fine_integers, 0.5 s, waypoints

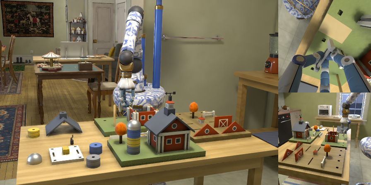R 422 -20 80, 0 1 -100, 93 38 1, 0, tips 0 -10 146, 6 4 146, -6 4 146. Base. Camera 2021 96 488, -98 -3 -21, -3 100 2
42165,-1951,8022,-17507,-26049,-128,39,0,-963,14644,602,441,14628,-602,446,14630,0,0,0

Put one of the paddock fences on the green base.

42234,-3867,5633,-17540,-26100,-29,854,0,1149,13291,-606,-1076,13508,797,-1016,13408,-1,0,0
